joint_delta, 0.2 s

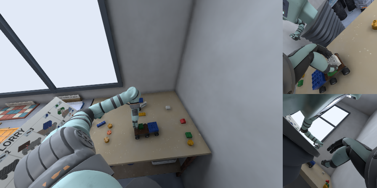R joints -33 33 -11 136 136 -58 -81, 198 -102 156, 29 82 -50, 17 47 87, 35, tips 13 16 104, 18 63 106, 4 64 105. L joints 19 58 -15 100 146 -135 -52, 333 339 83, -1 1 -100, 66 75 0, 27, tips 13 -19 105, 20 -58 106, 6 -58 105. Torso joints 282. Base. Head 40 35. Camera 103 57 622, 58 53 -63, 64 -77 -5

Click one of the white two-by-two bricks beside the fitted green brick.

R500500500500500500500499t500500500i500500500 L499492497496486507505485t502483496i499510498m500507498 B500500500
